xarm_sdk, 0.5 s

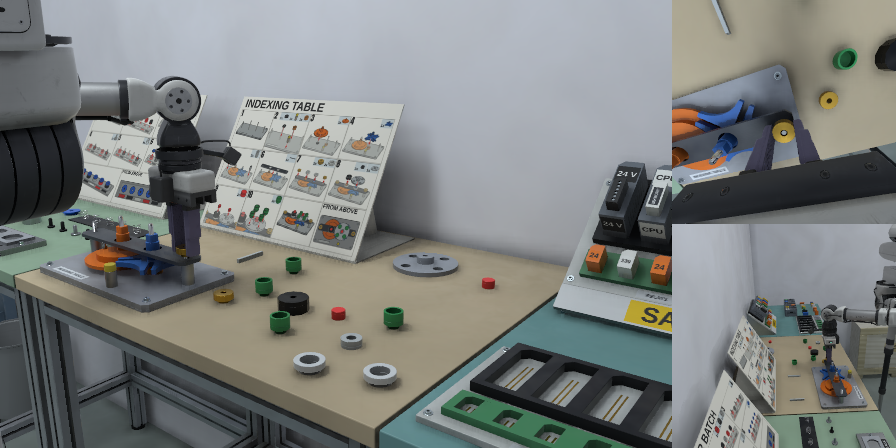R 585 208 74, -1 0 -100, -7 -100 0, 27. Base. Camera -25 -594 368, 75 61 -26, 63 -78 -2
arm.set_servo_cartesian([585.4, 208.2, 74.0, 180.0, 0.6, -4.2])
arm.set_gripper_position(210)
base.move(0.0, 0.0, 0.0)

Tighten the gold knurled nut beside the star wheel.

arm.set_servo_cartesian([586.2, 208.0, 74.1, 180.1, 0.3, -17.1])
arm.set_gripper_position(295)
base.move(-0.1, 0.0, 0.0)
